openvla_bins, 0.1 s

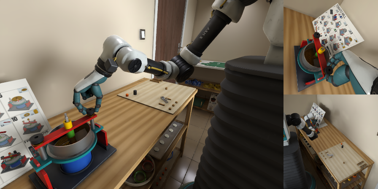R -179 51 469, -2 91 41, -98 6 -17, 21, tips 14 28 124, 24 65 125, 7 64 125, -10 42 56, -22 42 51. Base. Camera 425, 2 -91 -41

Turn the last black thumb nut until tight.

129 128 128 128 161 143 17 128 128 128 128 128 128 128 128 128 128 128 128 128 128 128 128 128 128
